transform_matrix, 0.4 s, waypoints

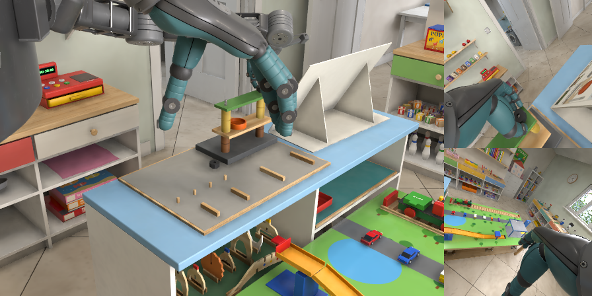R 388 -361 485, 0 0 -100, 100 0 0, 96, tips 15 -12 123, 21 106 124, 4 106 125, -13 107 122. L 577 567 194, 1 1 -100, 36 -93 -1, 34, tips 15 -22 125, 24 -71 125, 6 -71 125, -10 -40 66. Base. Camera 351 -829 682, 7 89 -44, 100 -7 1
right matrix: -0.001 1.000 -0.001 0.388 1.000 0.001 -0.001 -0.361 -0.001 -0.001 -1.000 0.485; gripper: 0.096; thumb: 0.015 -0.012 0.123; index: 0.021 0.106 0.124; middle: 0.004 0.106 0.125; ring: -0.013 0.107 0.122
left matrix: 0.931 0.365 0.007 0.577 0.364 -0.931 0.009 0.567 0.010 -0.006 -1.000 0.194; gripper: 0.034; thumb: 0.015 -0.022 0.125; index: 0.024 -0.071 0.125; middle: 0.006 -0.071 0.125; ring: -0.010 -0.040 0.066
base: 0.000 0.000 0.000

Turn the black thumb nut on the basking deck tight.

right matrix: -0.001 1.000 -0.001 0.388 1.000 0.001 0.000 -0.361 0.000 -0.001 -1.000 0.485
left matrix: 0.774 0.633 -0.005 0.576 0.633 -0.774 0.010 0.566 0.003 -0.011 -1.000 0.193; thumb: 0.015 -0.021 0.125; middle: 0.006 -0.072 0.125
